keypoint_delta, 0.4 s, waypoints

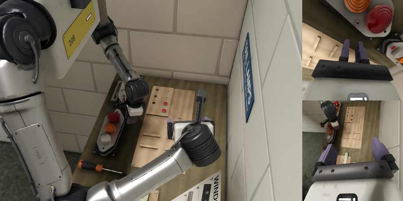R 96 632 546, -5 56 83, 100 1 5, 94. L -97 936 850, -20 98 4, -28 -9 96, 19. Camera 1010, -1 70 72, 100 1 0

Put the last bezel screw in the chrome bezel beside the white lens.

R500500500 L530504513491500488522504506
